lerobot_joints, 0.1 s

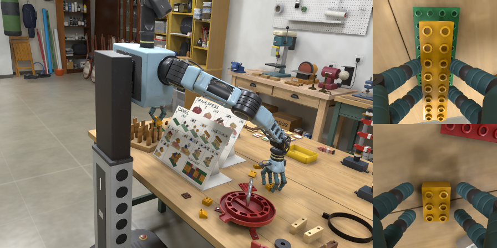R joints 64 55 -104 60 95 -52 -72, 472 -452 802, 0 0 -100, 21 98 0, 47, tips 19 -31 131, 19 32 131, -19 32 131, -19 -32 131. L joints 59 72 -93 79 86 -56 -5, 419 477 844, 1 0 -100, -97 23 -1, 25, tips 19 21 130, 19 -20 130, -19 -20 130, -19 21 130. Torso joints 804. Base. Camera -625 -1195 1501, 58 75 -33, 80 -59 7
{"right_j1.pos": 64.0, "right_j2.pos": 54.9, "right_j3.pos": -103.9, "right_j4.pos": 59.9, "right_j5.pos": 94.7, "right_j6.pos": -52.0, "right_j7.pos": -72.5, "right_grip.pos": 42, "right_thumb_x.pos": 18.8, "right_thumb_y.pos": -31.4, "right_thumb_z.pos": 131.4, "right_index_x.pos": 18.6, "right_index_y.pos": 31.8, "right_index_z.pos": 131.3, "right_middle_x.pos": -18.6, "right_middle_y.pos": 31.6, "right_middle_z.pos": 131.4, "right_ring_x.pos": -18.6, "right_ring_y.pos": -31.9, "right_ring_z.pos": 131.2, "left_j1.pos": 58.6, "left_j2.pos": 72.1, "left_j3.pos": -92.6, "left_j4.pos": 79.0, "left_j5.pos": 86.4, "left_j6.pos": -55.9, "left_j7.pos": -4.9, "left_grip.pos": 22, "left_thumb_x.pos": 18.7, "left_thumb_y.pos": 21.0, "left_thumb_z.pos": 129.7, "left_index_x.pos": 18.6, "left_index_y.pos": -19.8, "left_index_z.pos": 130.2, "left_middle_x.pos": -18.6, "left_middle_y.pos": -20.0, "left_middle_z.pos": 130.0, "left_ring_x.pos": -18.6, "left_ring_y.pos": 20.9, "left_ring_z.pos": 130.4, "t1.pos": 804.2, "forward.pos": 0.0, "left.pos": 0.0, "turn_left.pos": 0.0}

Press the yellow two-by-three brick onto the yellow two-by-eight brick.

{"right_j1.pos": 64.4, "right_j2.pos": 54.5, "right_j3.pos": -103.9, "right_j4.pos": 59.6, "right_j5.pos": 94.6, "right_j6.pos": -52.4, "right_j7.pos": -72.2, "right_grip.pos": 42, "right_thumb_x.pos": 18.8, "right_thumb_y.pos": -31.2, "right_thumb_z.pos": 131.4, "right_index_x.pos": 18.6, "right_index_y.pos": 31.8, "right_index_z.pos": 131.5, "right_middle_x.pos": -18.6, "right_middle_y.pos": 32.4, "right_middle_z.pos": 131.3, "right_ring_x.pos": -18.6, "right_ring_y.pos": -31.8, "right_ring_z.pos": 131.3, "left_j1.pos": 57.8, "left_j2.pos": 71.0, "left_j3.pos": -92.9, "left_j4.pos": 77.5, "left_j5.pos": 86.9, "left_j6.pos": -55.0, "left_j7.pos": -5.5, "left_grip.pos": 9, "left_thumb_x.pos": 18.8, "left_thumb_y.pos": -6.0, "left_thumb_z.pos": 116.7, "left_index_x.pos": 18.6, "left_index_y.pos": 19.2, "left_index_z.pos": 106.2, "left_middle_x.pos": -18.6, "left_middle_y.pos": 20.0, "left_middle_z.pos": 106.0, "left_ring_x.pos": -18.6, "left_ring_y.pos": -19.1, "left_ring_z.pos": 106.3, "t1.pos": 803.4, "forward.pos": -0.1, "left.pos": 0.1, "turn_left.pos": 0.0}
